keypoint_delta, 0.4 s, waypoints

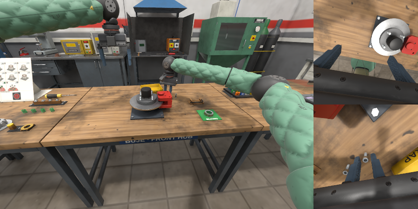R 81 371 751, 0 100 0, -92 0 39, 24. L -193 122 581, 0 100 0, 99 0 10, 110. Base. Head -6 31. Camera 409, 0 53 85, 100 0 0

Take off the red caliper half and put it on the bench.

R500499499500499501500499501 L500499499500500500500501500 B500500500
